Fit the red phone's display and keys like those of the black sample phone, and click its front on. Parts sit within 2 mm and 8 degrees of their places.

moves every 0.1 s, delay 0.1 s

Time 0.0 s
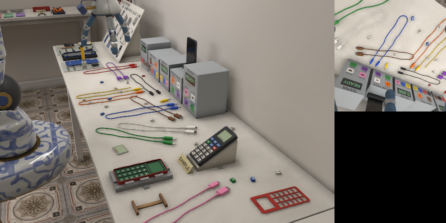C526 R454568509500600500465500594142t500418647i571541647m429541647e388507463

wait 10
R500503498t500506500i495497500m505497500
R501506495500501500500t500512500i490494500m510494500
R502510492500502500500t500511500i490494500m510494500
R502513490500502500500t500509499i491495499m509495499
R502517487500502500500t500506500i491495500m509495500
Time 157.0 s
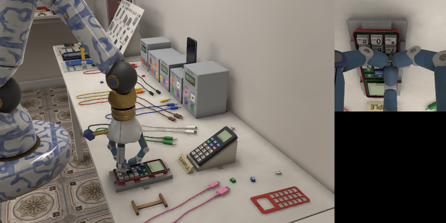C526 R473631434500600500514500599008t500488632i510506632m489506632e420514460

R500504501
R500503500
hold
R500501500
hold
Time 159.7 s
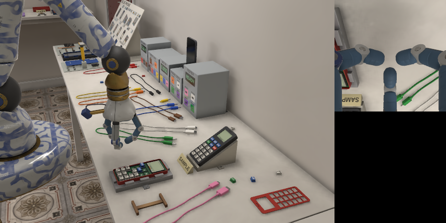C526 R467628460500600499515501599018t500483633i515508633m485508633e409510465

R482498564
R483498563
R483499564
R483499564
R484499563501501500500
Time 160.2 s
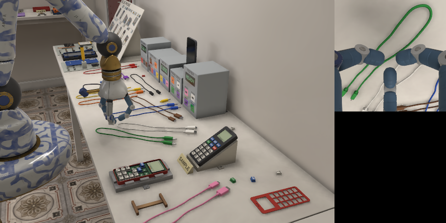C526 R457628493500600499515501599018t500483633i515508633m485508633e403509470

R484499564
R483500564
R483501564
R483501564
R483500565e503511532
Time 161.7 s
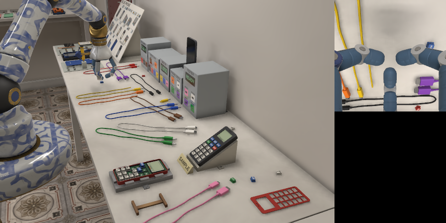C526 R431628592500600499517501599018t500483633i515508633m485508633e406534519

R493504533
R496505521
R498504511
R499503506
hold
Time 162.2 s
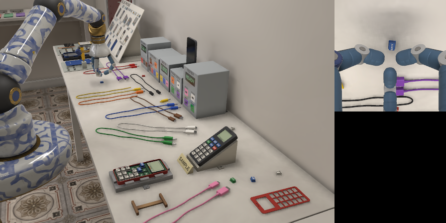C526 R428630604500600499518501598018t500483633i515508633m485508633e405546530

R500501501
R500501500
hold
hold
hold
R500498500500508500500
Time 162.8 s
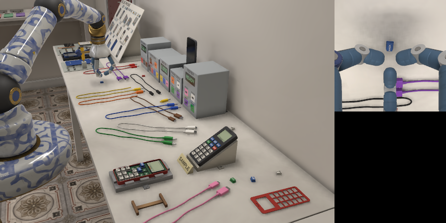C526 R427631605500600500518500598018t500483633i515508633m485508633e405547530

R500496500500517500500
R499494500500526500500
R500493499500532500500
R500493500501534500500
R499494500501534500500
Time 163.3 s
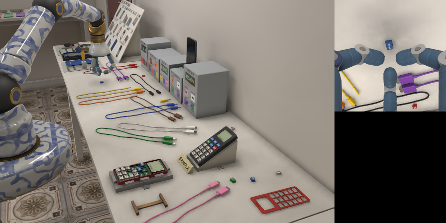C526 R427629605500600500550500587018t500483633i515508633m485508633e404547530

R499499500500533500500
R499503500500533500500
R499506500500534500500
R499506499500536500500
R500507499500536500500
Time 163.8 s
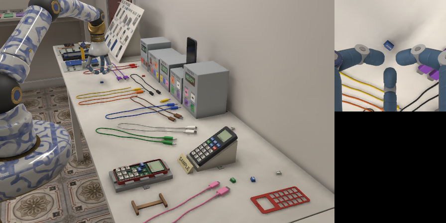C526 R427629605500600500591500542018t500483633i515508633m485508633e400547531

R500507500500535500500
R500505500500530500500
R500504500500523499500
R500503499500516499500e493502502
R500502500501510500500
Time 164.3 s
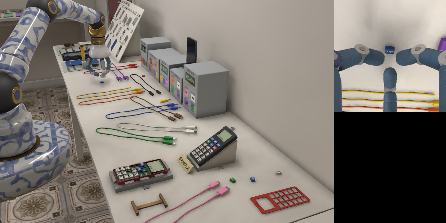C526 R427632605500600499599500487018t500483633i515508633m485508633e398548533

R500501500501506500500
R500500500500504500500
hold
R500500500500501500500
hold
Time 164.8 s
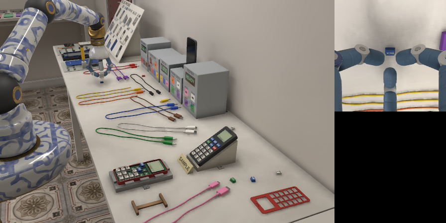C526 R427633605500600500597500475018t500483633i515508633m485508633e396549533

hold
R500507499
R499513499500499500500
R499513499
R500509499
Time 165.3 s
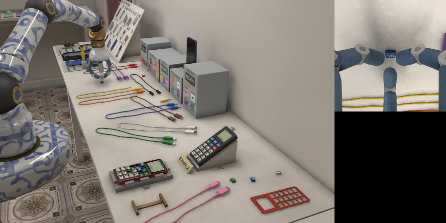C526 R426636605500600500597500475018t500483633i515508633m485508633e396550533

R500506500
R500504500
hold
R500500500
hold
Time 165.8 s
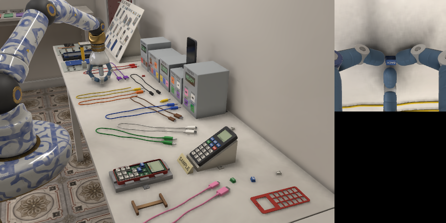C526 R426639605500600500597500475018t500483633i515508633m485508633e396551534

Rt500505500i496498500m504498500
hold
Rt500505500i496498500m504498500
Rt500502499i497498498m503498498
Rt500508494i489493491m511494491
Rt500501499i497498498m503499498
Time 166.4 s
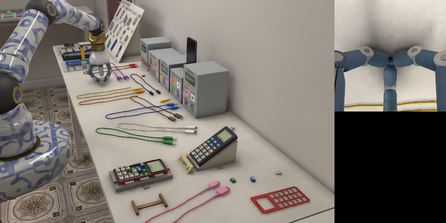C526 R426639605500600500597500475009t500488632i511506633m489506632e396551534

Rt500508495i489494492m511494492
Rt500514490i482490485m518490485
Rt500515488i480489482m520489482
Rt500514489i481489483m519489483
Rt500513490i482489484m518490485
Ri483490486m517490486
Rt500512491
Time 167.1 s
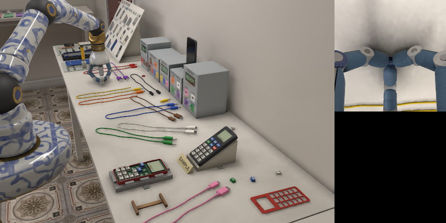C526 R426639605500600500597500475008t500489632i511506632m489506632e396551534

R500497499i484491487m516491487
R501493496500499500500t500511492i485491488m515492488
R504490489500497500500t500510492i485492488
R508489478500494500500i486492489m514492489
R512488466500490500500t500510493
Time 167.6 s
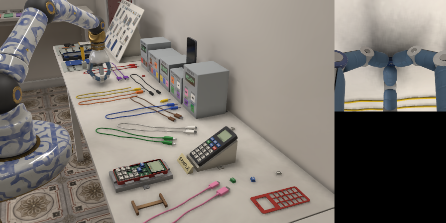C526 R427636603500600500597500477008t500489633i511506633m489506632e396548532

R516488454500487500500
R518489446499485500500m513493490
R520489441499484500500i487493489
R520490441499484500500t500509493
R521492440499484500500i487493490
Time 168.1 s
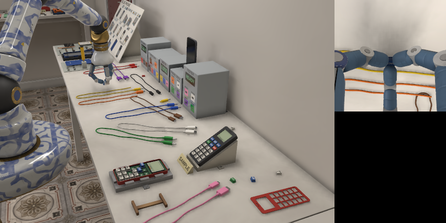C526 R435631579500600501600500500008t500489633i511506633m489506632e399530517

R521493440499483500500
R521494440499483500500
R521496440498484500500
R521497439498484500500
R520497440499484501500e503488471
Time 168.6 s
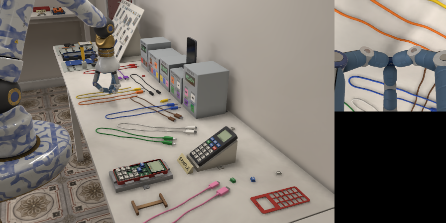C526 R446628548500600501595499530008t500489632i511506633m489506632e403518498

R521498440499483501500
R521499440499483500500
R522499439499484500500
R521499440499484500500
R521500440499484500500
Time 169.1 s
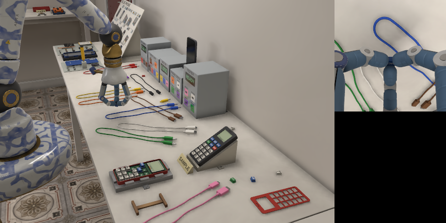C526 R456627517500600501582499557008t500489632i511506633m489506632e405512483

R521500440499484500500
R521500439498484500500
R521500440498484500500
R521500440499484500500
R522500439499483500500
